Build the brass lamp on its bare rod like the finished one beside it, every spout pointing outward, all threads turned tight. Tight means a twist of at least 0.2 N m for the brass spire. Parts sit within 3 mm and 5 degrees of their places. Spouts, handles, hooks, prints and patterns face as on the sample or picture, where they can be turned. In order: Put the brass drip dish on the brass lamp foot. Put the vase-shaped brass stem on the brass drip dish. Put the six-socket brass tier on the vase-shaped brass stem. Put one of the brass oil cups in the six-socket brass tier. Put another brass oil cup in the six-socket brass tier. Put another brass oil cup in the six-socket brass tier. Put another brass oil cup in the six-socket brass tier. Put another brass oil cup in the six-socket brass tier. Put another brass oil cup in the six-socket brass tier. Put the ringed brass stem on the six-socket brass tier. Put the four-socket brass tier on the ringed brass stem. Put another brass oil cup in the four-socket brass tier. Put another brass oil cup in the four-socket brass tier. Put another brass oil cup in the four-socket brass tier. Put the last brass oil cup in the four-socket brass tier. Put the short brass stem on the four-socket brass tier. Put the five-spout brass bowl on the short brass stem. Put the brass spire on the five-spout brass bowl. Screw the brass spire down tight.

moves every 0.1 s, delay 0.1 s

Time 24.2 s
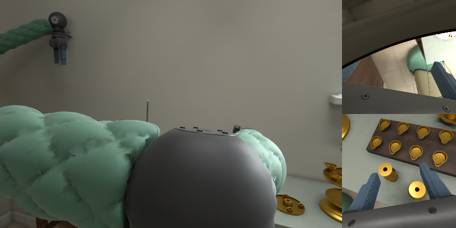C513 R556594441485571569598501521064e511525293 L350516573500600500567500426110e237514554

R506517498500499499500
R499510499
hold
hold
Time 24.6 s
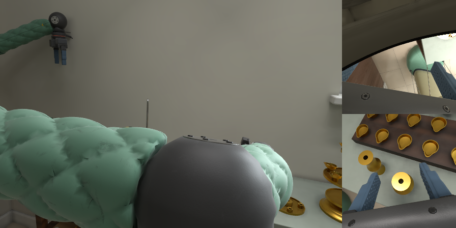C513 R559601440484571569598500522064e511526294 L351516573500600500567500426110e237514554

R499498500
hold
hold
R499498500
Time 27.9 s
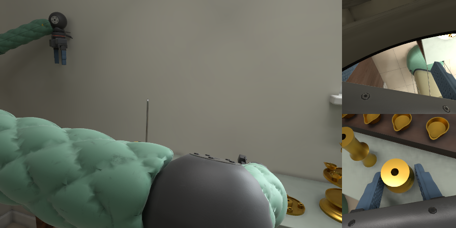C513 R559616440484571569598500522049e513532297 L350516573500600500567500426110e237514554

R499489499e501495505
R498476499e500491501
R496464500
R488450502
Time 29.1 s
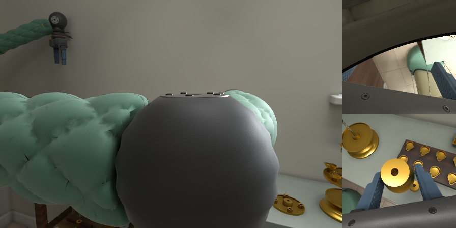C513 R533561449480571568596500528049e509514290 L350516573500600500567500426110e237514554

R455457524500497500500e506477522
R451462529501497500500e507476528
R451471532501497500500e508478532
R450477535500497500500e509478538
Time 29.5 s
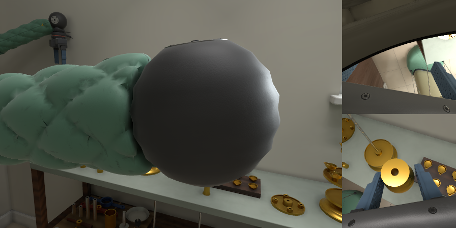C513 R514545462477571567595500532049e511504299 L350517573500600500567500426110e237514554

R449482538500497501500e509476543
R451483538501497500500e508477546
R452481538501497500500e506476548
R453476540501497500500e504474551
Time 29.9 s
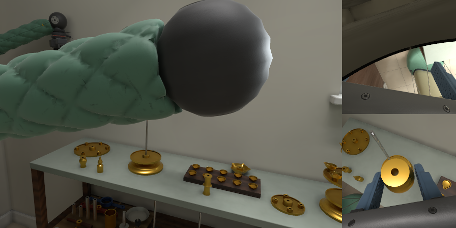C513 R493538479474571566593500536049e514493317 L350516573500600500567500426110e237514554

R460474539e501474551
R468480536500499500500e500478548
R479492528500499500500e500488539
R489504515e502499525
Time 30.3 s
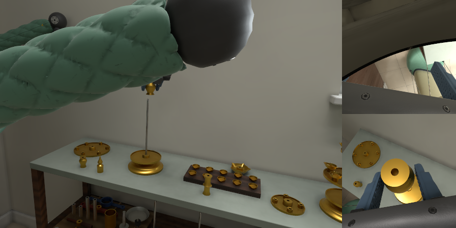C513 R479532496473571565592500538049e514483334 L350517573500600500567500426110e237514554

R498510503e503505512
R501507497e503506506
Re502504505
R499499498
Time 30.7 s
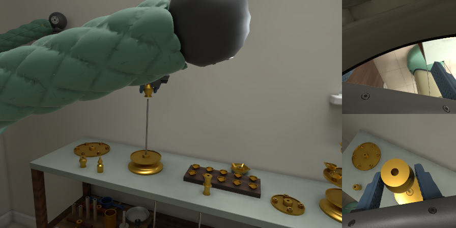C513 R479535497473571565592500538049e514484336 L351516573500600500567500426110e237514554

hold
hold
hold
R502498497
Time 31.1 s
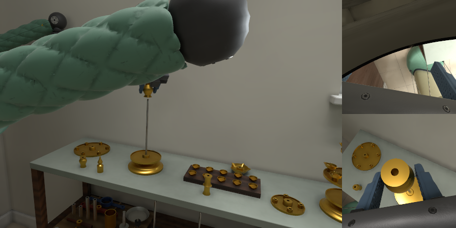C513 R478535497473571565592500538049e514484336 L350517573500600500567500426110e237514554

R502499496
hold
hold
hold
R499499499
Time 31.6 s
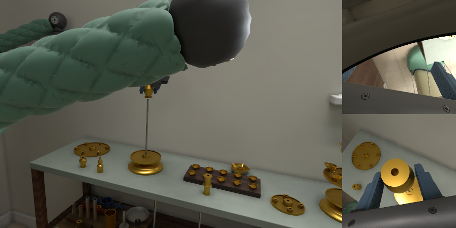C513 R479535496473571565592500538049e514485336 L350516573500600500567500426110e237514554

R499501500501500500500
R499503500
R499504499
R500503498
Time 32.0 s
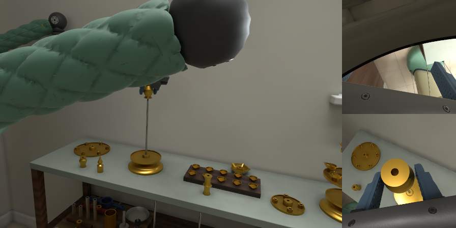C513 R478537497473571565592500538049e515485337 L350517573500600500567500426110e237514554

R500503498
R500503498
R499502498
hold
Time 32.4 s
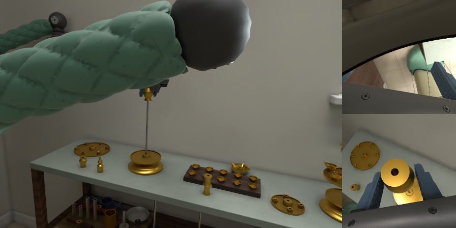C513 R478539497473571565592500538049e515486337 L350517573500600500567500426110e237514554

R500498498
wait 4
R499497498
hold
hold
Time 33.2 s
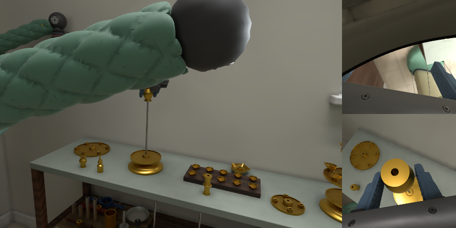C513 R478539497473571565592500538049e515486337 L350517573500600500567500426110e237514554

hold
R500505499e501501507
R500514499
R499526498
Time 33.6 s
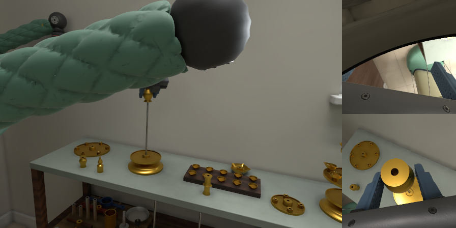C513 R478542497473571565592500538049e515486337 L350516573500600500567500426110e237514554

R500536498
R500543498e506517513
R500544499e506516514
R499543498e506517513
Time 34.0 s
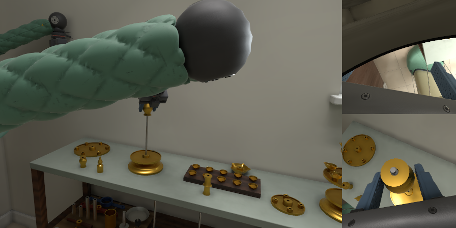C513 R478560497473570566592500538050e517492340 L350517573500600500567500426110e237514554

R499543498e506518514
R499543498e505518516
R500543498e505518517
R500543498e505519517
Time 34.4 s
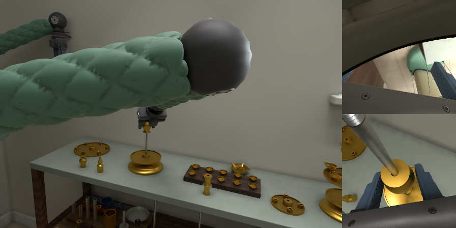C513 R478579497473570566592500538049e519497344 L350517573500600500567500426110e237514554

R500543498
R500538498
R500532498
R500522498
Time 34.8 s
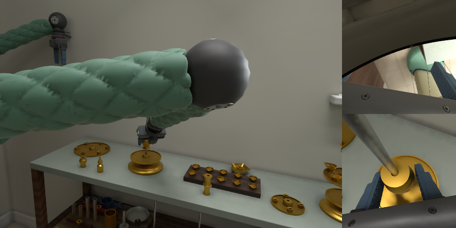C513 R478597497473570566592500538049e521504349 L350517573500600500567500426110e237514554

R499514498
R499507499e500504511
R500502499e500503508
R500500498e501506504
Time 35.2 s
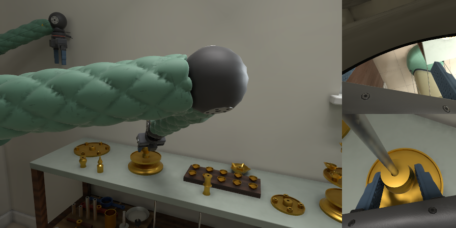C513 R478601497473570566592500538049e521505351 L350517573500600500567500426110e237514554

hold
hold
hold
R500498499
hold
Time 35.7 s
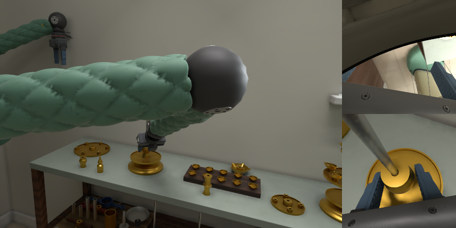C513 R478601497473570566592500538049e521505351 L350517573500600500567500426110e237514554

hold
R499498498
R499499498501500500512
hold
R499499499500500500500
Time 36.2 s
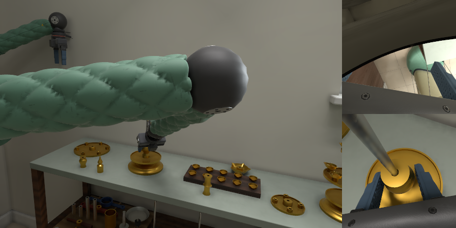C513 R478601497473570566592500538049e521506351 L350517573500600500567500426110e237514554

hold
R500498498
R502491492
R506481484500500500484
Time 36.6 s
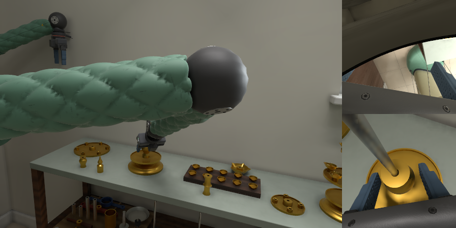C513 R478601497473570566592500539061e521505349 L350517573500600500567500426110e237514554

R509468474
R510456466e497496455
R506446465e494492455
R499442470500499500500e493491462
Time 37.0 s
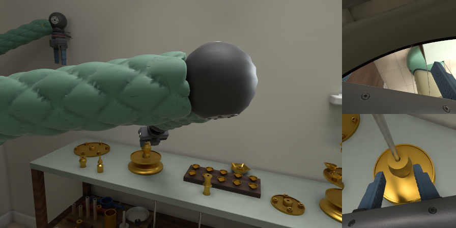C513 R482586485473570566592500538045e519502330 L350516573500600500567500426110e237514554

R495440475500497500500e493492467
R493439477500497500500e493493470
R486441481500496501500e493489480
R477441486500496500500
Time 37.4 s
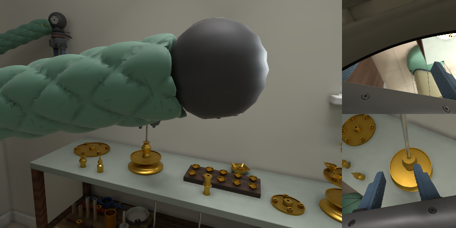C513 R479561475471570565591500541045e515497315 L350517573500600500567500426110e237514554

R465450498500496500500
R455459509500496500500
R447471519500495500500e498470540
R444480525500496500500e497468549
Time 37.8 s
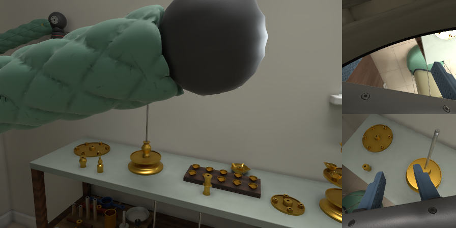C513 R463541476467570563588499547045e513486323 L350516573500600500567500426110e237514554

R444487528500496501500e496470555
R444491529500496501500e494472559
R445496530500496500500e491474562
R445499531501496500500e487475565
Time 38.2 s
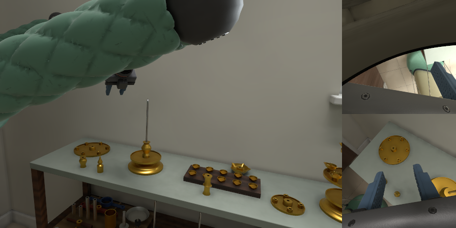C513 R440537490463571560586500552045e510472346 L350517573500600500567500426110e237514554

R445504534501496500500e484477569
R447508534500496500500e481481570
R450515535500496500500e480488570
R454522535501496500500e478493570
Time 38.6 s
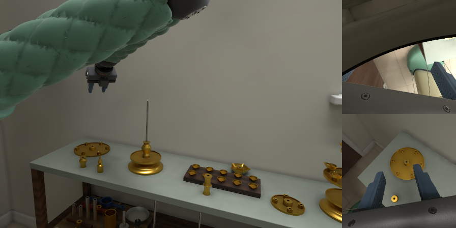C513 R417540505460571558582500557045e501462375 L350517573500600500567500426110e237514554

R463532533501496500500e479502567
R469541532501496501500e481511566
R481550528501496501500e488523559
R492555523500496500500
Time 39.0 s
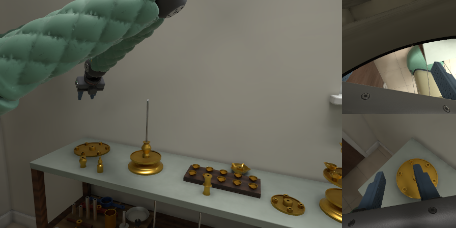C513 R402555521456570556578500562045e493463400 L350517573500600500567500426110e238513554

R500559520500496500500
R504560518501497500500
R506559516501498500500
R504559514500498499500e500546533
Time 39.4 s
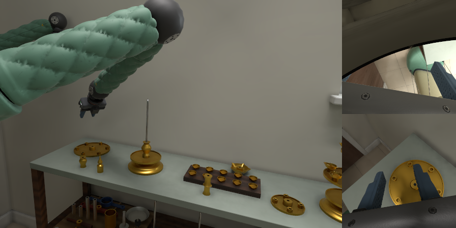C513 R402581530453570553575501566045e494479415 L351517573500600500567500426110e238513554

R503558511e503551528
R502551508e511564518
R502538504501500500500e517565506
R502525500e511547503
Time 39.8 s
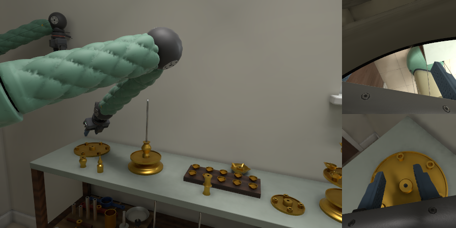C513 R403605535452571552574500568045e498501422 L350517573500600500567500426110e237513554

R500510498
hold
hold
hold
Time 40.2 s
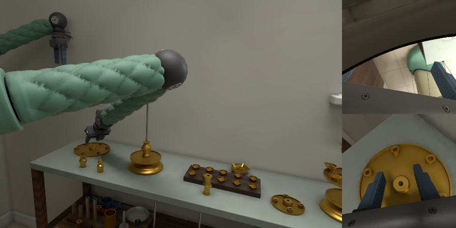C513 R404609535452570552574500568045e499505422 L350516573500600500567500426110e237514554

R500506496e505520499
R501514494e510536496
R501518494e506535500
R500516497
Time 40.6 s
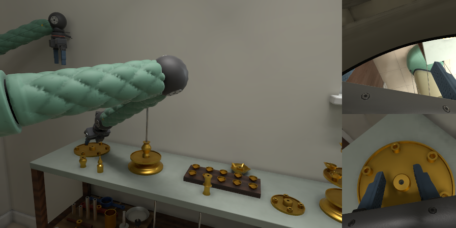C513 R404613534452571552574500568045e502515420 L350516573500600500567500426110e238513554

R499512498
R498507499
R499502498
hold
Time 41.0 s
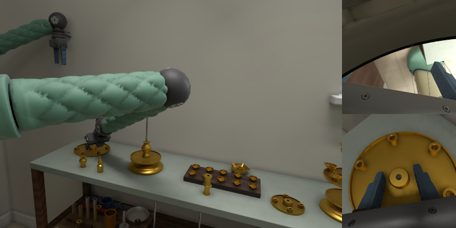C513 R404618534452571552574500568045e503519421 L350517573500600500567500426110e237513554

hold
R499499498500500500460
R499499498500500500460
R499499499500500500460
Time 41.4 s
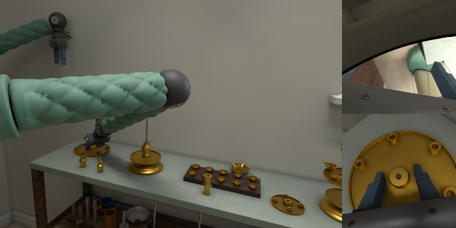C513 R404618534452571552574500568031e503519421 L350516573500600500567500426110e237513554

hold
hold
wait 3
R499495498
R499489498
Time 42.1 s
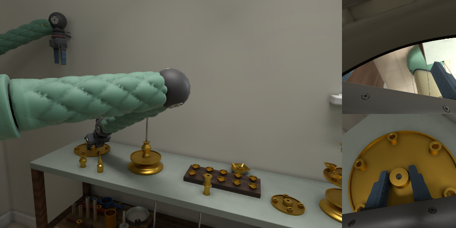C513 R404618534452571552574500568032e503519421 L350517573500600500567500426110e237513554

R500475497500501500500e498485500
R504462496501502500500e500475494
R513451492501504500500e505471484
R521448488501506500500e509470475
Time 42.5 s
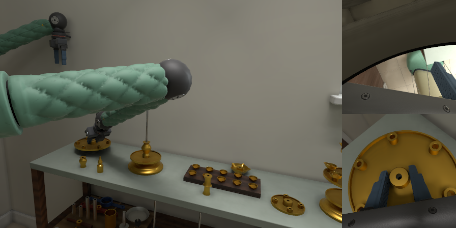C513 R407605533454571553576500565032e504509416 L350517573500600500567500426110e237513554

R527448487501510501500e510473471
R529450486500513501500e510478469
R530450487500515501500e510481468
R531451487501516500500e509480467
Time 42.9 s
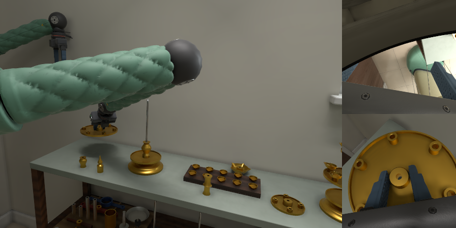C513 R419585528464571561586500550032e509497401 L350516573500600500567500426110e237513554

R530451487501516500500e507482469
R530451486500516500500e505481470
R530451486500516500500e503480472
R531452486501516500500e502481472
